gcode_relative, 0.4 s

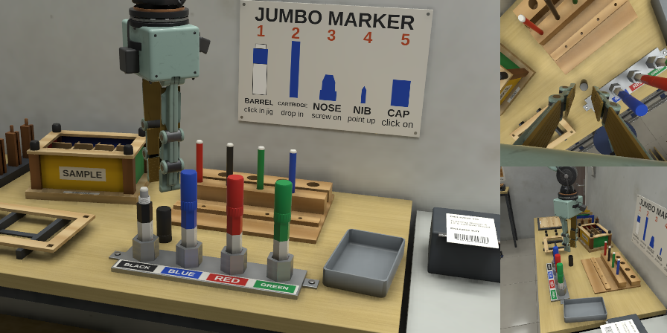R 832 -199 123, 1 0 -100, -72 -70 0, 40. Camera -163 -594 508, 92 23 -33, 25 -97 2

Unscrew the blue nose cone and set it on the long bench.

G91 G1 X-5.8 Y-5.4 Z62.1 A-0.3 B0.2 C-35.4 S39.8
